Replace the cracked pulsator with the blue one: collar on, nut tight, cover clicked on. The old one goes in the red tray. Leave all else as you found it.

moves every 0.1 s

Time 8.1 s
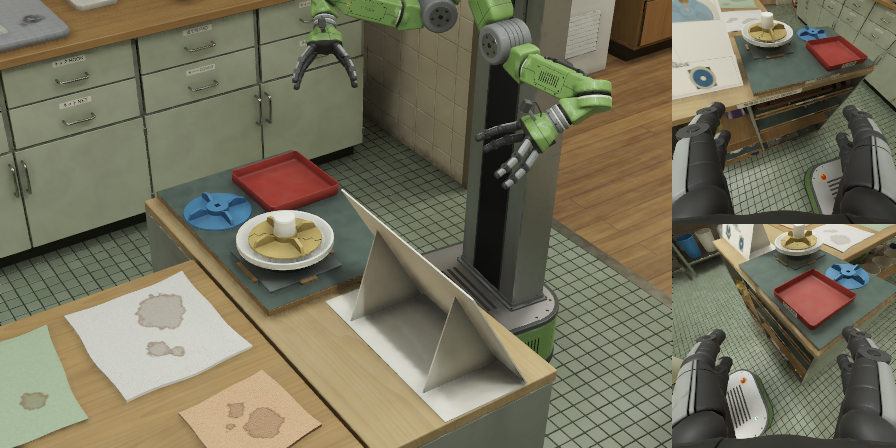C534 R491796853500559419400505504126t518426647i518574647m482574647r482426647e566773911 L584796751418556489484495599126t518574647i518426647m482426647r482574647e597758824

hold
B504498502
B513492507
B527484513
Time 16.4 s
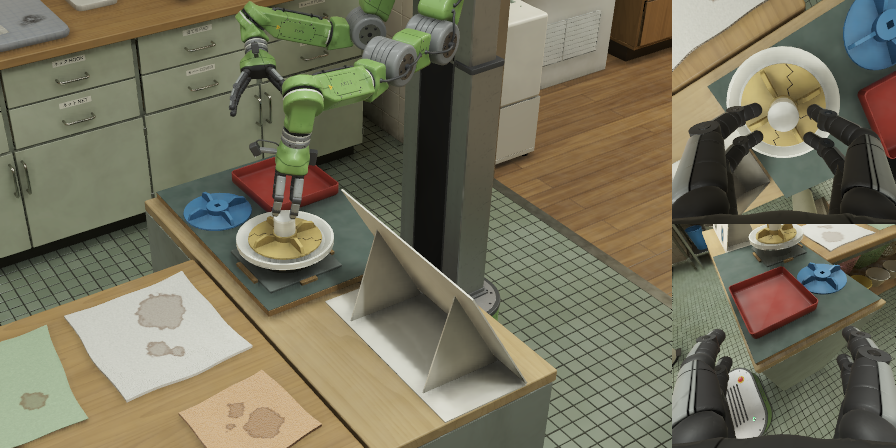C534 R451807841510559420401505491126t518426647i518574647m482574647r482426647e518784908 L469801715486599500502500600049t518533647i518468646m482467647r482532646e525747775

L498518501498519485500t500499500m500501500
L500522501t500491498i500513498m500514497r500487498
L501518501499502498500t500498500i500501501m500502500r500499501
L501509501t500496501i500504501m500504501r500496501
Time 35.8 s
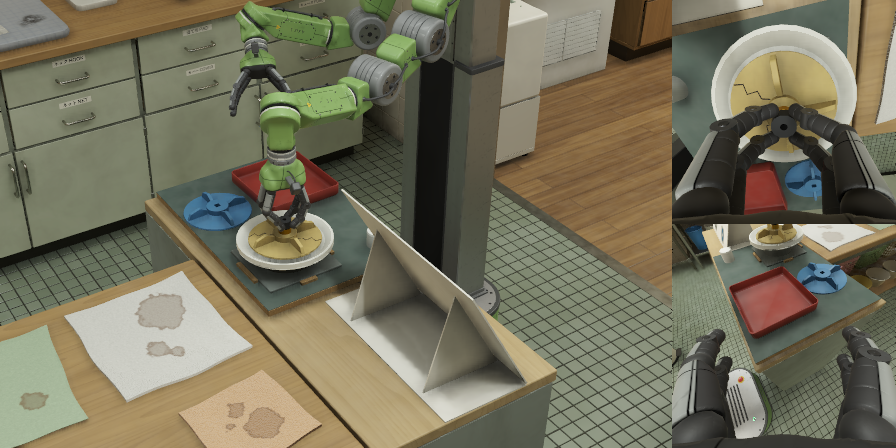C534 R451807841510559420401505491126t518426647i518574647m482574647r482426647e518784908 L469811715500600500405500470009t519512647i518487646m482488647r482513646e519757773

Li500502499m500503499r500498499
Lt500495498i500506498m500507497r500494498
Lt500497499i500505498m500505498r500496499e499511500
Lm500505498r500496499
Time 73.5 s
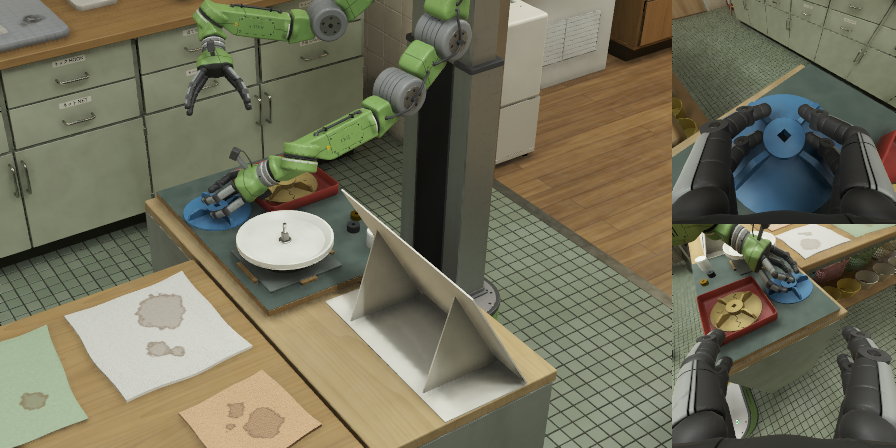C534 R424803835510559420401505491126t518426647i518574647m482574647r482426647e492775902 L426829763419556520523500597026t518522645i518480645m482469646r482533646e535778800

Li500513496
Lt500495499i500507498
L501495501t500499500i500502500
L501486501
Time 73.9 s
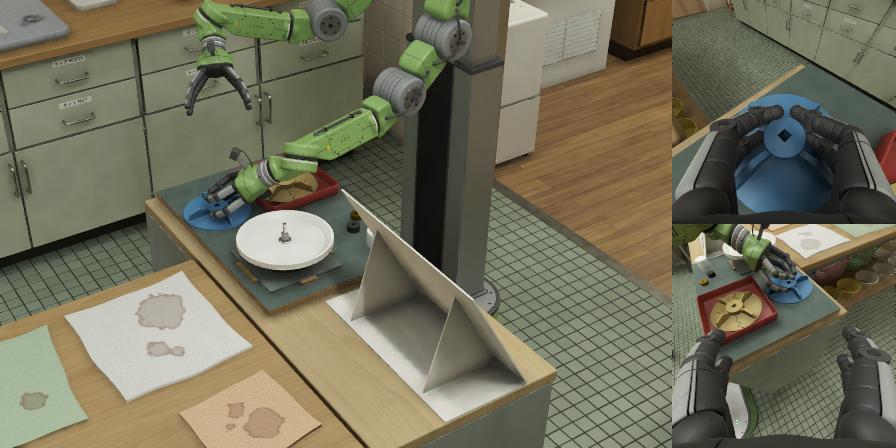C534 R424803835510559420401505491126t518426647i518574647m482574647r482426647e492775902 L426828763419556520523500597006t518513643i518492642m482470646r482532646e535778800

L503473498500496501500
L508462493500487500500
L514457487500478500500
L520459480500473501500
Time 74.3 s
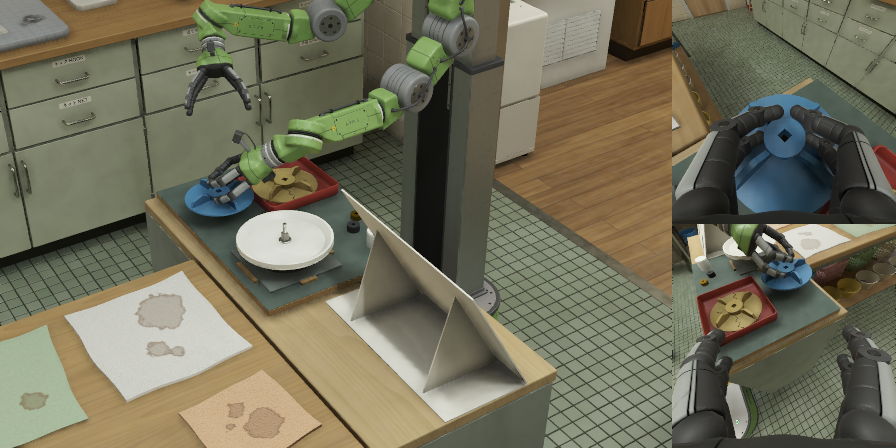C534 R424803835510559420401505491126t518426647i518574647m482574647r482426647e492775902 L429815760417556506507500600006t518514643i518492642m482470646r482532646e541778805

L524466476500472501500
L525474473500472500500
L525479472500471500500
L525482472500471500500
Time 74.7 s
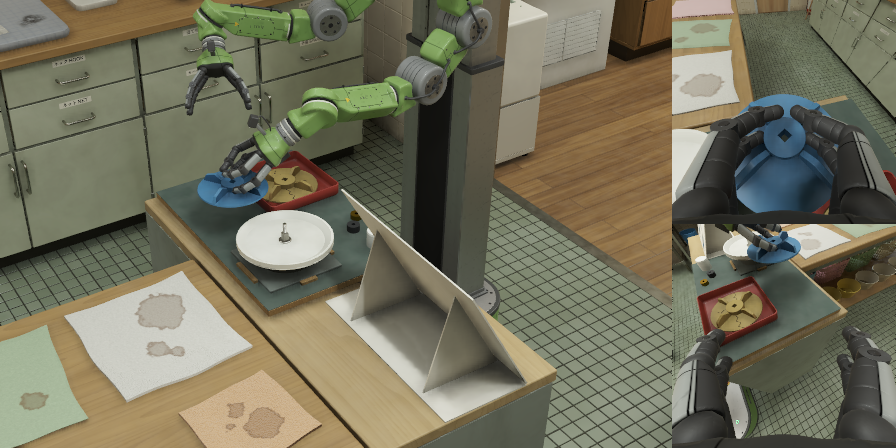C534 R424803835510559420401505491126t518426647i518574647m482574647r482426647e492775902 L439804748421556474469499595006t518514643i518492642m482470646r482532646e548776812

L525483472499471500500
L526485472499471500500
L526488471499471500500
L527490469499471500500
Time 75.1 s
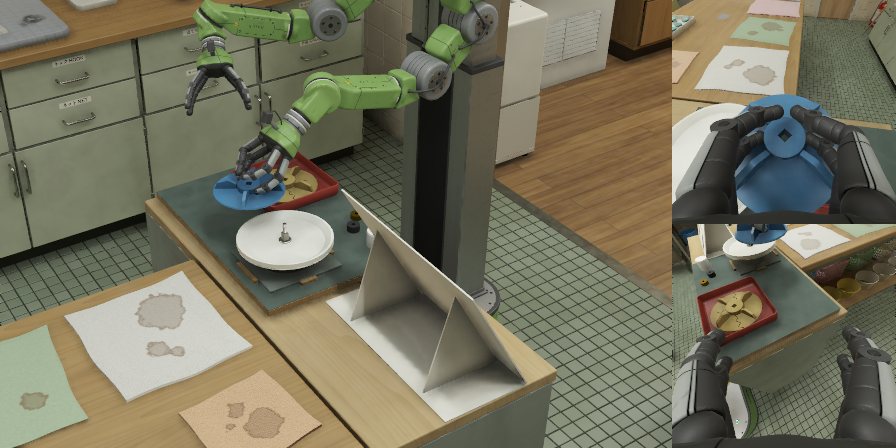C534 R424803835510559420401505491126t518426647i518574647m482574647r482426647e492775902 L450798736437556445434500575006t518514643i518492642m482470646r482532646e551775815

L527491468499470500500
L529494467500470500500
L529497466500471500500
L529504466500474499500
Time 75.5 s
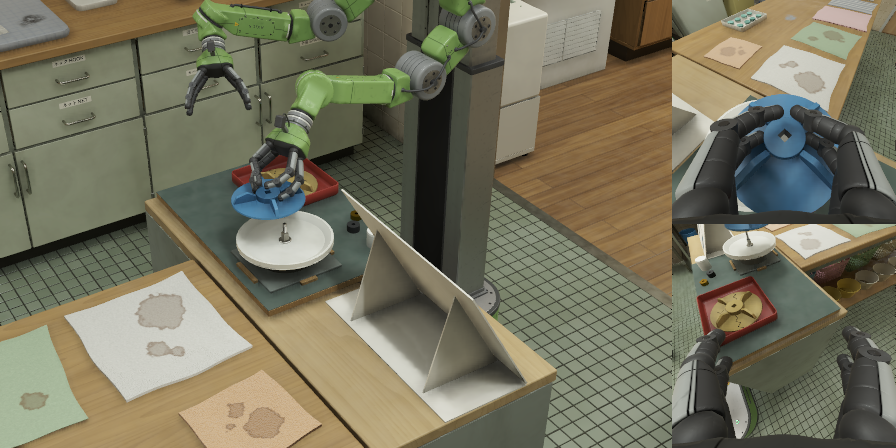C534 R424803835510559420401505491126t518426647i518574647m482574647r482426647e492775902 L461796721464556425410499543006t518514643i518492642m482470646r482532646e547774812

L525510471499478499500
L516516483499486500500
L507517494499493500500
hold
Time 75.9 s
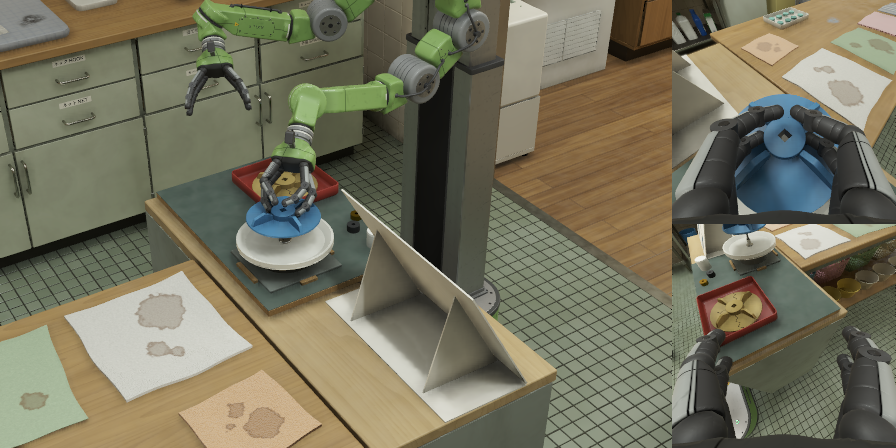C534 R424803835510559420401505491126t518426647i518574647m482574647r482426647e492775902 L469802713481555419403500523006t518514643i518492642m482470646r482532646e543774809

L501502501500499500500
hold
hold
L500499500
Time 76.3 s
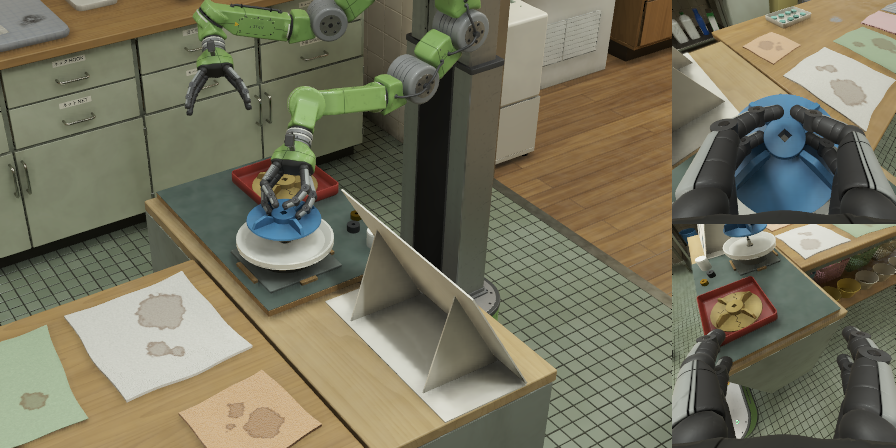C534 R424803835510559420401505491126t518426647i518574647m482574647r482426647e492775902 L469803713481555419403500522006t518514643i518492642m482470646r482532646e543774809

L501501500
L501507501500501500500
L502512502500502500500
L502513501
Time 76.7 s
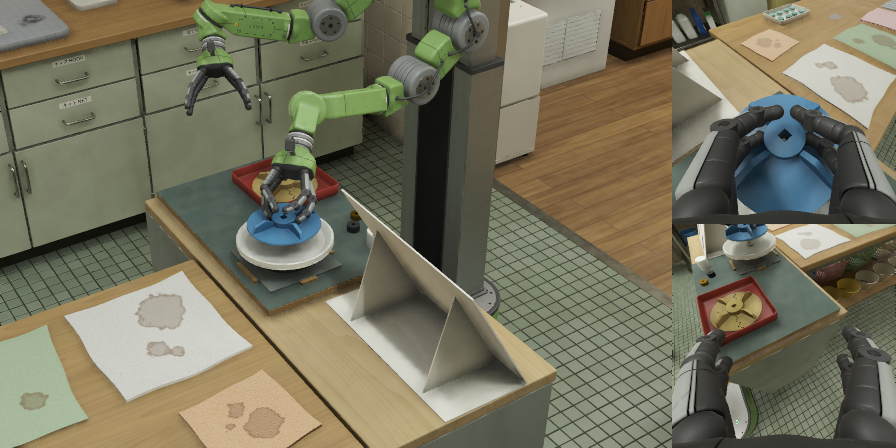C534 R424803835510559420401505491126t518426647i518574647m482574647r482426647e492775902 L469806713480555419403500524006t518514643i518492642m482470646r482532646e543775810

L502513501
L501514500
L501514501
L501513501
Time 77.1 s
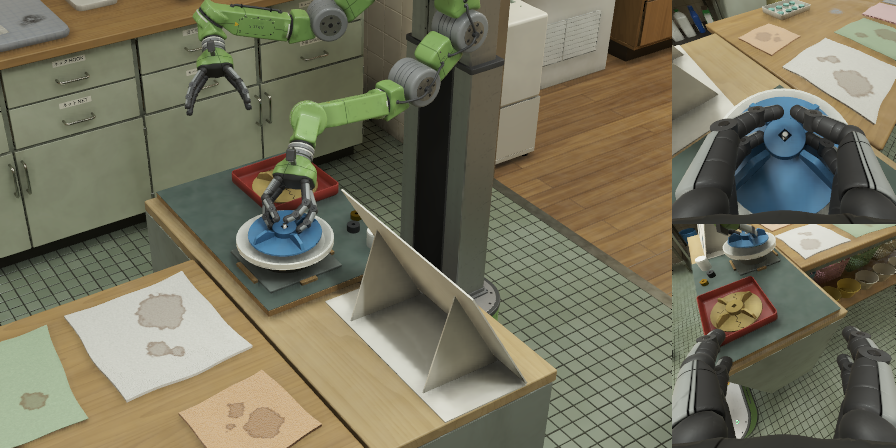C534 R424803835510559420401505491126t518426647i518574647m482574647r482426647e492775902 L469812713480555419403500524006t518514643i518492642m482470646r482532646e544777810

L501511501t500501501i500498501m500517496r500483497
L501506500t500509502i500489503m500508498r500491498
L501502500t500520503i500476504m500497500r500501500
Lt500523502i500472503m500491500r500506500
